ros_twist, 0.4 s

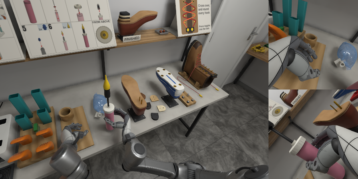R 606 -4 136, 80 60 -2, 60 -80 0, 40, tips 14 20 134, 25 75 135, 7 76 135, -11 77 131. L 624 143 64, 42 -62 -66, -82 -57 0, 30, tips 15 -28 134, 25 -74 135, 7 -74 135, -11 -44 72. Base. Camera 176 118 713, 64 -37 -67, -44 -89 7

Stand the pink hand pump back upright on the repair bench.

right_twist: {linear: {x: 0.000, y: -0.001, z: -0.015}, angular: {x: 0.00, y: 0.00, z: 0.00}}
right_gripper: {position: 0.025}
right_thumb: {thumb_x: 0.000, thumb_y: 0.002, thumb_z: -0.002}
right_index: {index_x: 0.000, index_y: 0.000, index_z: 0.000}
right_middle: {middle_x: 0.000, middle_y: 0.000, middle_z: 0.000}
right_ring: {ring_x: 0.000, ring_y: 0.000, ring_z: 0.000}
left_twist: {linear: {x: 0.000, y: 0.000, z: 0.000}, angular: {x: 0.00, y: 0.00, z: 0.00}}
left_gripper: {position: 0.030}
left_thumb: {thumb_x: 0.000, thumb_y: 0.000, thumb_z: 0.000}
left_index: {index_x: 0.000, index_y: 0.000, index_z: 0.000}
left_middle: {middle_x: 0.000, middle_y: 0.000, middle_z: 0.000}
left_ring: {ring_x: 0.000, ring_y: 0.000, ring_z: 0.000}
cmd_vel: {linear: {x: 0.000, y: 0.000}, angular: {z: 0.000}}
